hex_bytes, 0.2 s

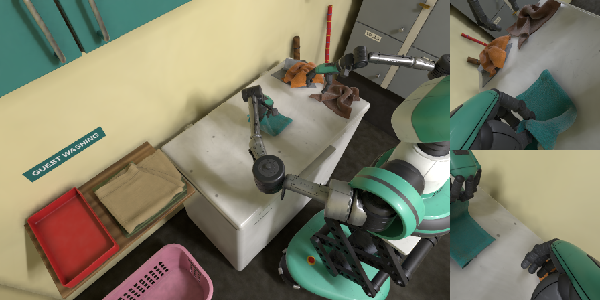R 365 906 938, -13 99 -6, -83 -8 56, 55, tips 15 12 124, 21 82 125, 4 82 125, -13 82 121, -28 84 109. L 118 952 818, -17 99 1, -68 -11 -72, 0, tips 17 -47 121, 30 -56 125, 3 -57 125, -13 -52 122, -28 -54 109. Base. Camera 1906, -3 83 56, 100 4 0

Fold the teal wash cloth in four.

8008008008008008006E78008008008008008008008008008008008008008008008107407E17537E7812FFF8008008007F880D7F7800800800800800800800800800800800800
